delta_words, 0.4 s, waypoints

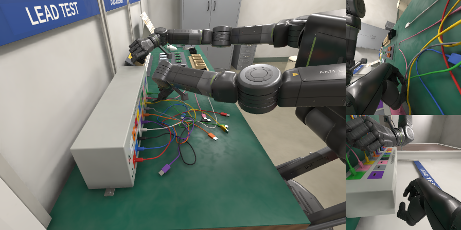R -196 258 814, -79 52 -32, 13 -37 -92, 6, tips 17 31 106, 18 62 108, 6 43 74, -10 40 66, -21 39 59. L -57 402 726, -47 84 29, -53 0 -85, 0, tips 18 -37 107, 19 -52 109, 7 -43 74, -10 -40 66, -22 -39 59. Base. Camera 431, -1 56 83, 100 2 0

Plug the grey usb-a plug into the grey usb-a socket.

R right 0 tipaway 0 close 1t500499500i500500500m500500500r500500500l500500500 L right 0 open 1t502481488i504517487m500500498r500499498l500500498 B500501500
